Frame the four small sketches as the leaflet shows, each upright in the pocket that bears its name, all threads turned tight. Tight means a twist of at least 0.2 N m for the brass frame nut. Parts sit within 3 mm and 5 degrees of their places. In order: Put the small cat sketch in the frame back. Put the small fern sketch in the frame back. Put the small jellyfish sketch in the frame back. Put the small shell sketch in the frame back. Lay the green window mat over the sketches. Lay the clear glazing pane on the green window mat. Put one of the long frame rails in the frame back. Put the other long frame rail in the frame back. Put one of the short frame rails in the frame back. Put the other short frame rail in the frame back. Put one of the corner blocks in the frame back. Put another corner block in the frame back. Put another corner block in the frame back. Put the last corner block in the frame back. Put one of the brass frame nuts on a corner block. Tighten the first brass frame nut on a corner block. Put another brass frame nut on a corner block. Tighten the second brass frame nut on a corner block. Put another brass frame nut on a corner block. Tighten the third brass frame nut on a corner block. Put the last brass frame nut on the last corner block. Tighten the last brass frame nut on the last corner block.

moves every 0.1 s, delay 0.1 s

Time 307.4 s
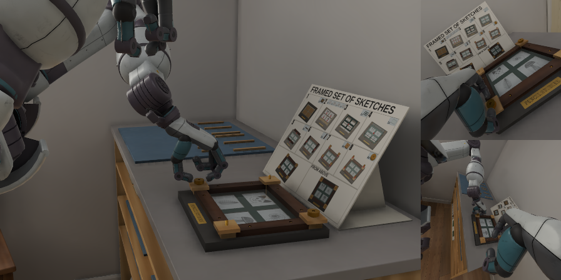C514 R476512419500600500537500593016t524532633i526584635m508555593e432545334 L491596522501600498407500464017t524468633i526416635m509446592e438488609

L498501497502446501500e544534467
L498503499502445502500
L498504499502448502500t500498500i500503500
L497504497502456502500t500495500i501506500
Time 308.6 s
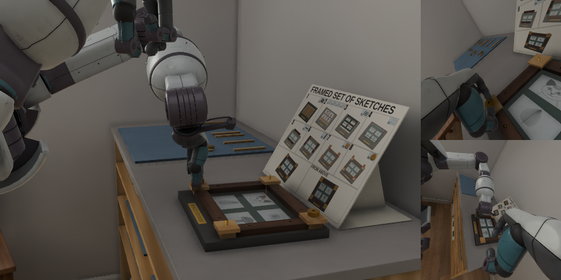C514 R476512419500600500537500593016t524532633i526584635m508555593e432545334 L491597521500600501501501400009t524463632i527423634m509446589e457503590

L500501500499517500500m500500496e494493506
L500501501499531500500m500500496
L500500502500543500500m500500496
L500500502500552500500e478493535
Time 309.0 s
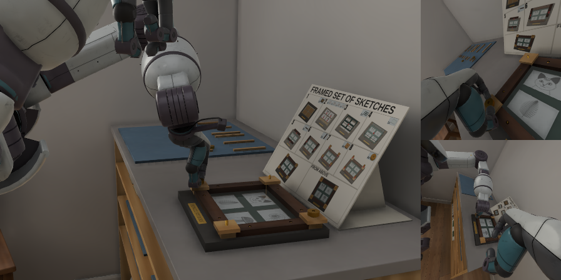C514 R476512419500600500537500593016t524532633i526584635m508555593e432545334 L491598522500600501469501405008t525463632i526423634m509446583e453500596

L501501502500556500500m500499497
L501501501499556499500e467503553
L501500501498556499500e461508557
L501500501499555500500m500499498
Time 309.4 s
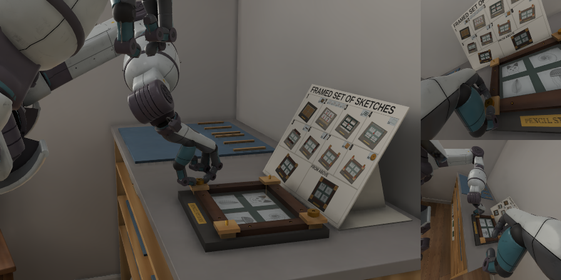C514 R476512419500600500537500593016t524532633i526584635m508555593e432545334 L491598522500600501410501457008t525462632i526423635m509445580e440500616

L501500501499550500500e462516551
L501500501498546500500e465513541
L501501500498541500500
L500501500498534500500e479499517
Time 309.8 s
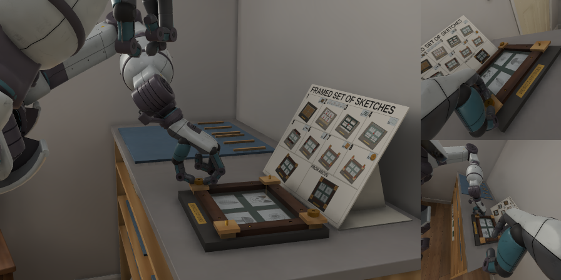C514 R476512419500600500537500593016t524532633i526584635m508555593e432545334 L492597522501600501404501528009t525462632i526423635m509444578e427504632

L500501500498530500500e484489507
L500501500498528501500
L501500500498527501500
L501500500499526500500e499521512
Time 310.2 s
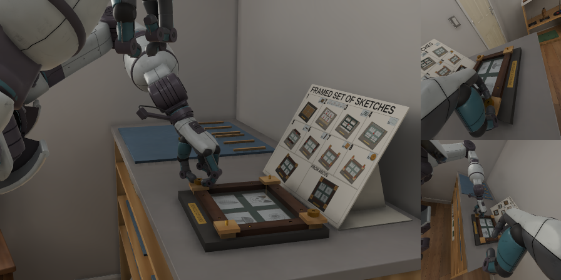C514 R476512419500600500537500593016t524532633i526584635m508555593e432545334 L492597521501600499426501567009t525462632i526423635m509444578e422501634

L501501500499525500500e503545519
L501501500498524501500e506556518
L501501499499526501500e509556513
L500501499500529501500
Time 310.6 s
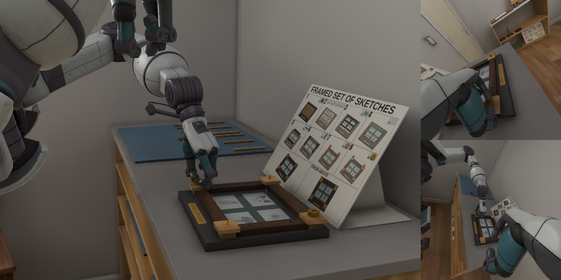C514 R476512420500600500537500593016t524532633i526584635m508555593e432545334 L493597521501600498455503589009t525462632i526423635m509444578e425521641

L500501499500532501500
L501501499500535501500
L501501499500541501500e527531483
L500501498500547501500
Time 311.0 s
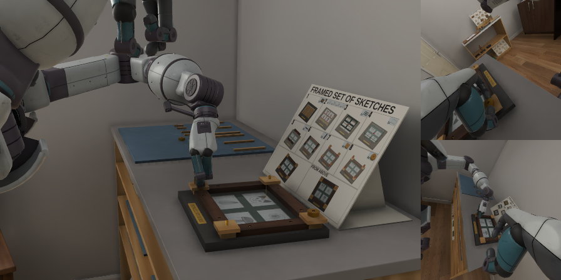C514 R476512419500600500537500593016t524532633i526584635m508555593e432545334 L493597521501600497503502600009t525462632i526423635m509444578e433537637

L500501498501552501500e540519463
L499501498501554501500e541510457
L498501498502555501500
L499500498502556501500e538494450
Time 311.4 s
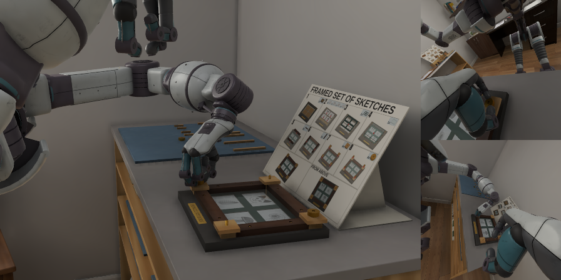C514 R476512419500600500537500593016t524532633i526584635m508555593e432545334 L492597520500600496572503569009t525462632i526423635m509444578e449544622

L499501499502556501500e533485451
L498500499503555500500e526473455
L498500499503549499500e519458459
L499500499503539499500t499495499e511456468
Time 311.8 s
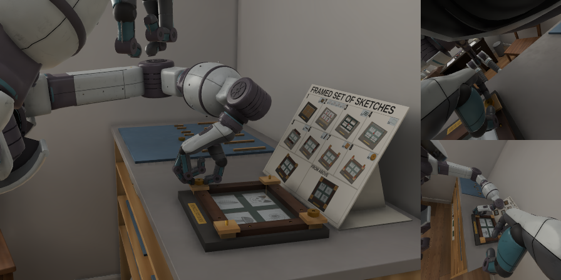C514 R476512419500600500537500593016t524532633i526584635m508555593e432545334 L491597520498600497600502495009t525463632i526424635m509444578e460534604

L499499500502523500500t499498499i500503499e506472479
L500499500502509500500t499500500i500500501
Lt500500499i500499500
L500500500t500501499
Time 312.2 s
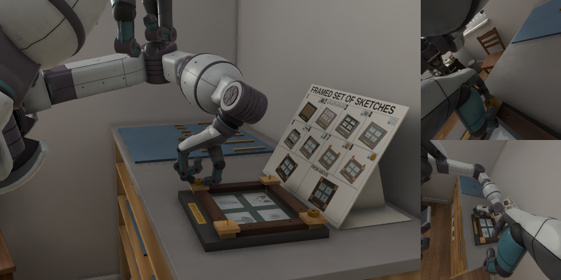C514 R476512419500600500537500593016t524532633i526584635m508555593e432545334 L491597520498600499594502467010t525463633i526423635m509444578e461527599

Li500499499
Lt500503500i500498499
Lt500505501i499495500
Lt500504500
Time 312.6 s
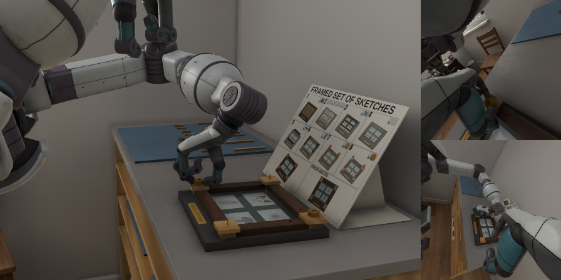C514 R476512419500600500537500593016t524532633i526584635m508555593e432545334 L491597520498600500594502467013t525466632i526421634m509444578e461527599

Lt499501500m500501506
L500500500500499500500t499499500m500501507
L500499500500489500500t499499501i500499500m500500507
L501498500500475500500m500500507e493501514
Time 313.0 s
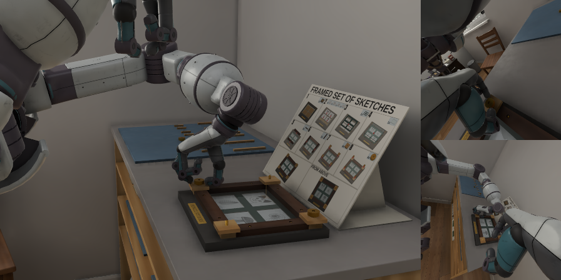C514 R476512419500600500537500593016t524532633i526584635m508555593e432545334 L491597520498600500595502469017t524468632i526417635m509445584e461527600

L502497501500461500500m500500507e488498522
L502496501499451500500e481498533
L502497501499445500500m500500503e474500542
L502498502499444500500e470496546
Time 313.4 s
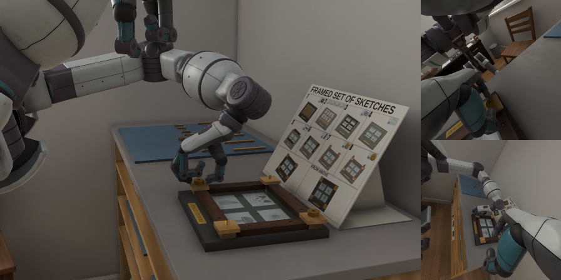C514 R476512419500600500537500593016t524532633i526584635m508555593e432545334 L492596520499600500596501529017t524468633i526416635m509445592e454526612

L502499502498444500500e464492545
L501499502498444500500e459487545
L501499503498444499500e456477540
L501499503498445499500e456467532
